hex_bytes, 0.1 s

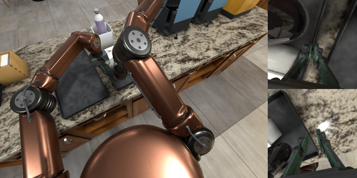R 57 484 629, 1 100 -1, 94 0 35, 26. L -189 612 469, 8 100 5, -85 9 -52, 6. Camera 642, 0 88 48, 100 0 0

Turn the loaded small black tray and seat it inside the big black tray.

85079280F8057FC777CFC8007FF800800800800FFF
